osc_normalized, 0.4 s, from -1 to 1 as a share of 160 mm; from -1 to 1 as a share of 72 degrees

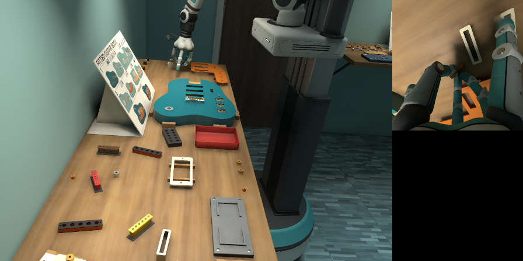R 455 -346 38, 10 -1 -99, -99 -8 -10, 9, tips 0 -13 146, 102 -33 139, 7 10 146, -7 10 146, -102 -33 137. Base. Camera 602 1373 600, -13 -86 -49, -99 11 7

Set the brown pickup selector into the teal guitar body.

[-0.225, -0.317, 0.347, 0.003, 0.018, -0.030, 1.00, 0.000, 0.000, 0.000, -0.039, 0.014, 0.023, 0.000, 0.000, 0.000, 0.000, 0.000, 0.000, 0.052, 0.015, 0.032, 0.000, 0.000, 0.000]
